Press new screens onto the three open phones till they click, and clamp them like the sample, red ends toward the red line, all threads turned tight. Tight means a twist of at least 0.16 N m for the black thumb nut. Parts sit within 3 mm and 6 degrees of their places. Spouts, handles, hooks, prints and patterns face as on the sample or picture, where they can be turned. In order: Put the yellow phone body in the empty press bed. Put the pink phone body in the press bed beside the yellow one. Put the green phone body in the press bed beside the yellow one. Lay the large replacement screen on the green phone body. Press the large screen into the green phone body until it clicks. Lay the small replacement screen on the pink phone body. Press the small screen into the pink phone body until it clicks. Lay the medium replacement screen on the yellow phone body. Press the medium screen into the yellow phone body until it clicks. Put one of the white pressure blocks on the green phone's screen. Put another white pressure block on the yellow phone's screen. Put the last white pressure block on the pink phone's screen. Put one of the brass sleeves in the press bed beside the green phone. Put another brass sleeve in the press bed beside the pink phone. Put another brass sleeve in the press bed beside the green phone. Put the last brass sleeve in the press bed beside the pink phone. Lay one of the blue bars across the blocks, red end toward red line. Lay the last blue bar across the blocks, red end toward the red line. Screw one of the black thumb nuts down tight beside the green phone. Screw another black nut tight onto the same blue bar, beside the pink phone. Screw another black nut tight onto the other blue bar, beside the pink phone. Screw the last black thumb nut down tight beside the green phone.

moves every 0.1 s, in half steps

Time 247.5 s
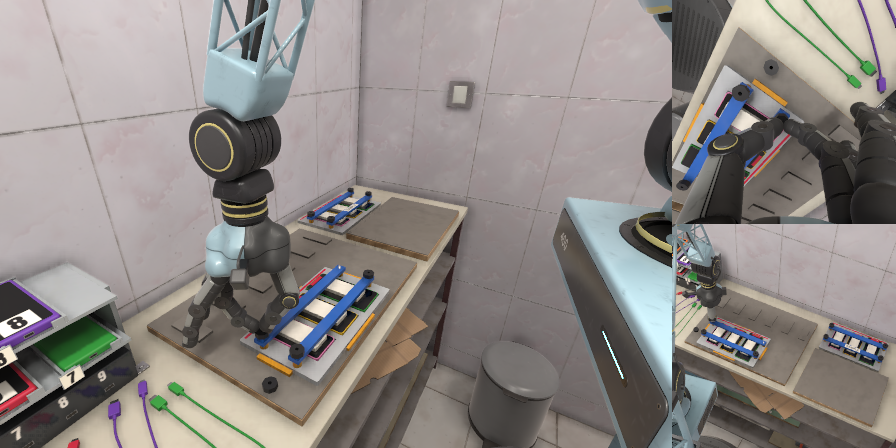C526 R471593355500600499400500505000t500487675i530595676m500509678r470595676e520420337

R502502504501616498500
R503502502503616499500
R503502502502616501500e485510438
R503502502501616498500
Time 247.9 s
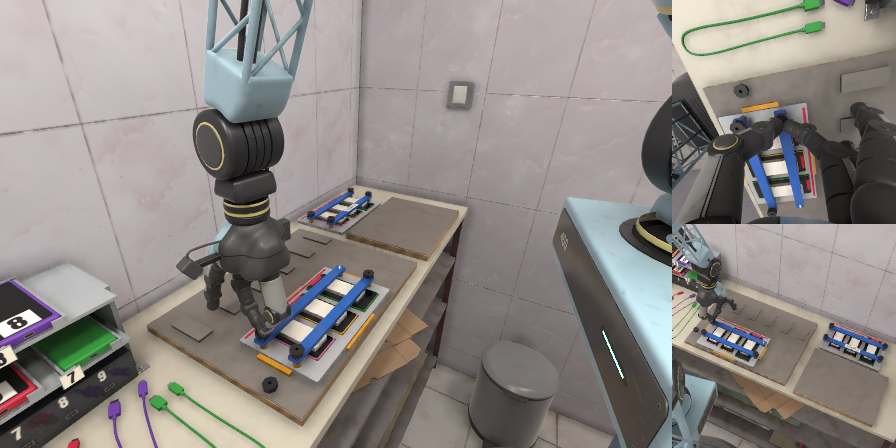C526 R472593355499600500436500577000t500487675i530595676m500509678r470595676e517421325

R504502501501616498500
R504502501501616498500
R504502501502614501500
R503502499503610499500
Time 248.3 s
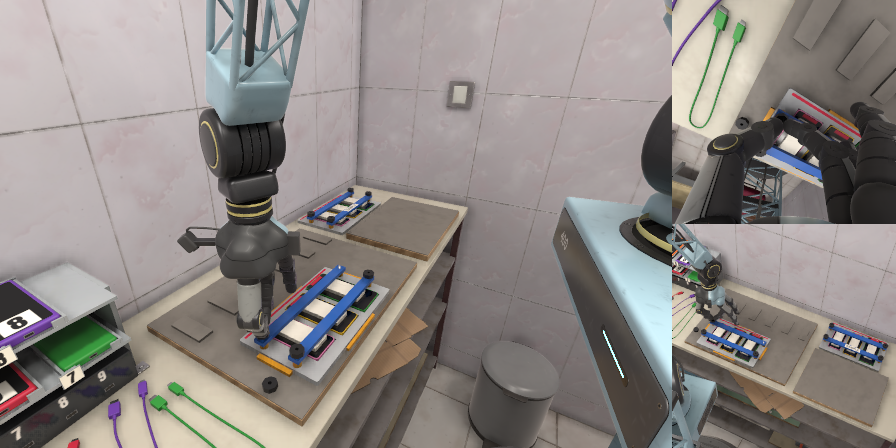C526 R473593355500600500504500600000t500487675i530595676m500509678r470595676e515424314

R503502499501608498500
R504502498501606498500
R503502499500604500500e487528438
R501502498500602500500
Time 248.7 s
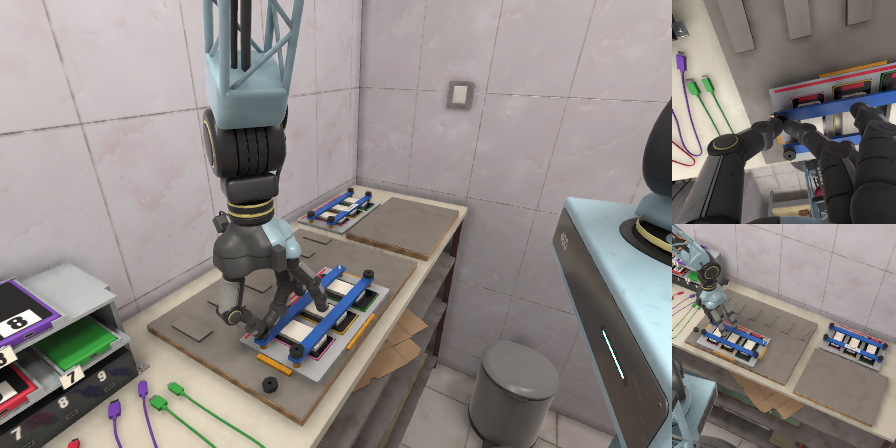C526 R473593355500600500578501563000t500487675i530595676m500509678r470595676e512429302

R501502498501600498500t500508497i500501499m500488494r500501499
R501502498501598498500t500504499i500512493m500495497r500512493
R499502497503590499500t500498500i500521487m500503499r500521487
R500502500501558498500t500495500i500527483m500507500r500522487
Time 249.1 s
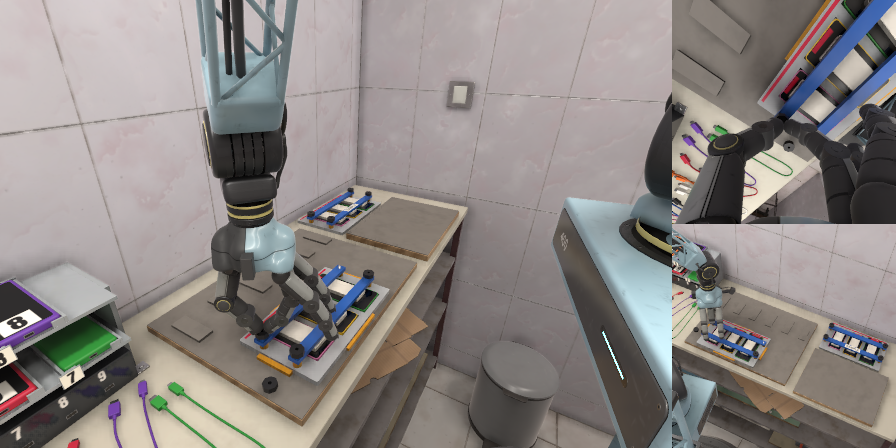C526 R473593354500600500600500507000t500487675i530604671m500510677r470604671e510434291

R502502501500524500500t500494501i500520486m500507501r500516490
R502502501500504500500t500494501r500511492
Rt500495501r500506494
Rt500495501i500504496m500501500
